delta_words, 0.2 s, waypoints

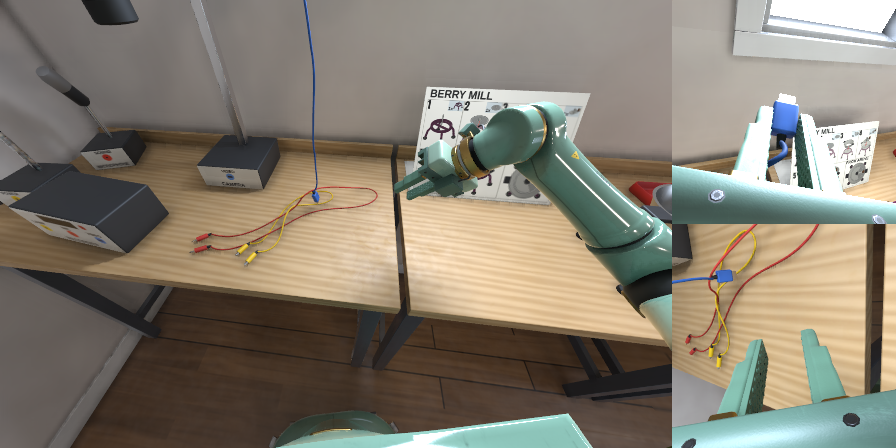R 152 317 382, -55 77 32, 82 57 5, 29. L -24 -149 463, 51 27 82, 85 -4 -52, 20. Base. Head -5 48. Camera 480, 0 74 67, 100 0 0

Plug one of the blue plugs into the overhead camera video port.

L right 6 up 33 away 2 tipaway 2 cw 1 tipleft 1 close 20 B500500500
